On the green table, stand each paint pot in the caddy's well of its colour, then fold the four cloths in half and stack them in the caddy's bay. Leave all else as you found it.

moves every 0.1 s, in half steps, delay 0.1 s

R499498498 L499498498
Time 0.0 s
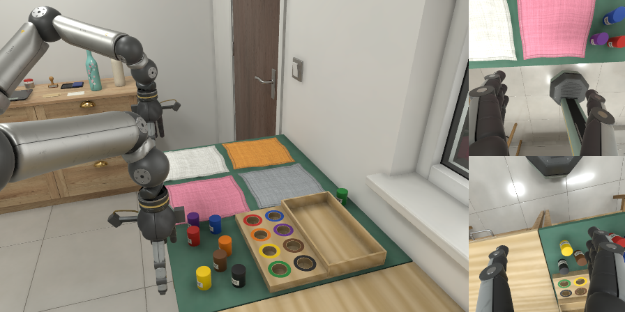C527 R457641401500600500485500599126t500425645i523574647m500574647r477574647e422546340 L431624516499600500515500401126t500576645i523426647m500426647r477426647e360533532

B503502501
B509508503
B519515505
B528523508
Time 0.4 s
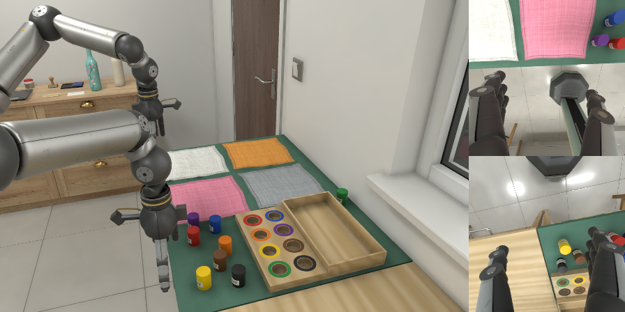C527 R460641405500600500484500599126t500425645i523574647m500574647r477574647e426546345 L433623520499600500516500401126t500576645i523426647m500426647r477426647e363533536

R502502507 B536530511
B541534513
B546538514
B548540514
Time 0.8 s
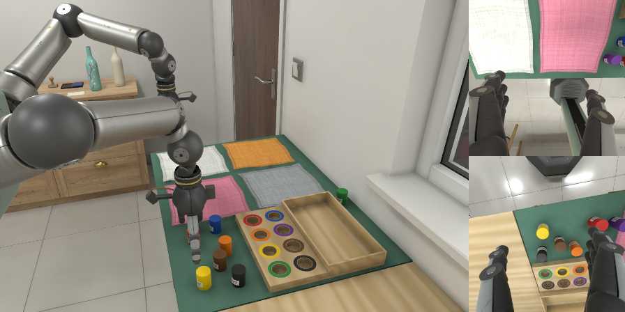C527 R474642426500600500481500598126t500425645i523574647m500574647r477574647e438546360 L443624539499600500520500402126t500576645i523426647m500426647r477426647e370534550

B548541514
B548540515
B545537514
B541534512
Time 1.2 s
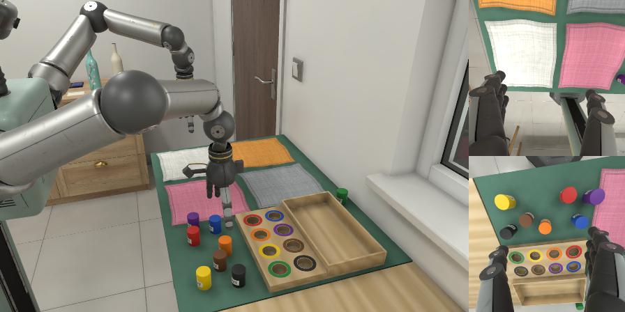C527 R493641457500600499476501597126t500425645i523574647m500574647r477574647e463546392 L456625569499600500524500403126t500576645i523426647m500426647r477426647e384533578

B535529510
B527522508
B518515506
B509508503
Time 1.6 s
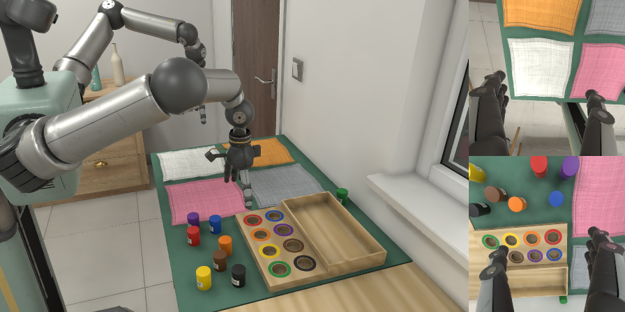C527 R502642473500600499474501596126t500425645i523574647m500574647r477574647e472546406 L463625584499600499527500404126t500576645i523426647m500426647r477426647e389533590

hold
hold
hold
hold
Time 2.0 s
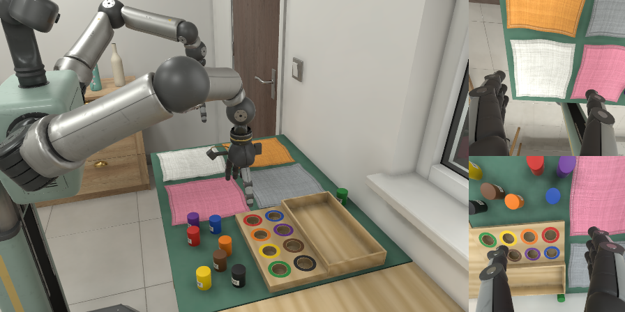C527 R502641474500600500473500596126t500425645i523574647m500574647r477574647e474546409 L463624584499600500527500404126t500576645i523426647m500426647r477426647e390533593

hold
hold
hold
hold
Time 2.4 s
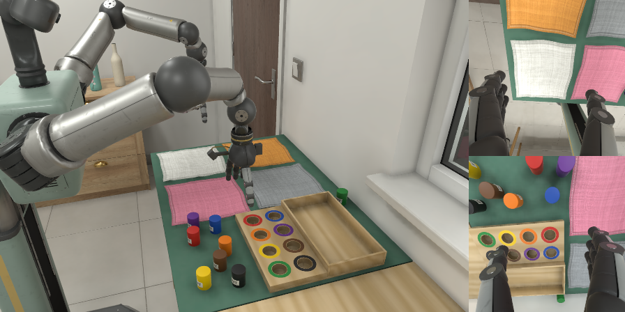C527 R502641475500600499473501596126t500425645i523574647m500574647r477574647e474546409 L463624585499600500527500404126t500576645i523426647m500426647r477426647e391533593

R493500496500502500500
R488504497500506500500t500501500i500499500m500499500r500499500
R484508498500508500500t500505500i500495500m500495500r500495500
R480510499500510500500t500508500i500492500m500492500r500492500
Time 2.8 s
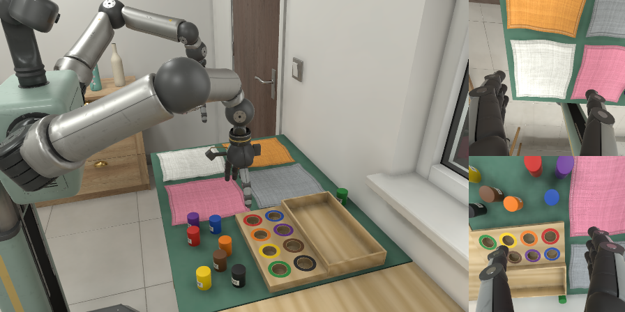C527 R501642474500600499476501597126t500425645i523573647m500573647r477573647e474546409 L463624585499600500527500404126t500576645i523426647m500426647r477426647e391533593

R476512498500510500500t500510500i500490500m500490500r500490500
R476512498502510501500t500510500i500490500m500490500r500490500
R478512498502512501500t500508500i500489500m500489500r500489500
R478510496500512500500t500507499i500489499m500489499r500489499 L499498498
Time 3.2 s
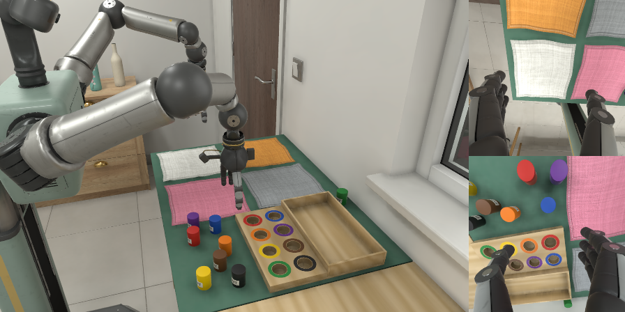C527 R495645474500600500485500599104t500438646i523559647m500559647r477559647e475548407 L463624585499600500527500404126t500576645i523426647m500426647r477426647e391533593

R478510496500512500500t500506499i500489499m500489499r500489499
R476510498500512500500t500506500i500490500m500490500r500490500
R476512498500510500500t500507499i500489500m500489500r500489500
R476512498500510500500t500508499i500489500m500489500r500489500
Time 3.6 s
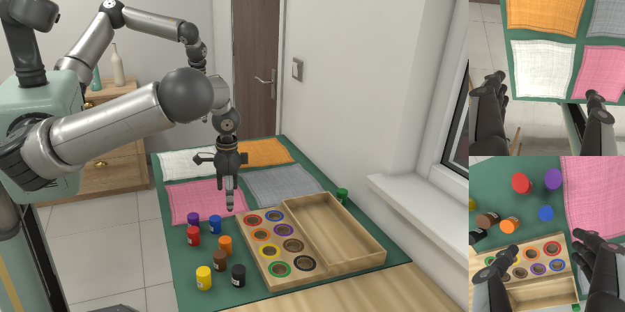C527 R491648474500600500493500600087t500443645i523548646m500548646r477548646e476550407 L463624585499600500527500404126t500576645i523426647m500426647r477426647e391533593

R478512498500512500500t500510500i500489500m500489500r500489500
R478510498500512500500t500510500i500495500m500495500r500495500
R478510498502510499500t500510500i500495500m500495500r500495500
R476512496502510501500t500510500
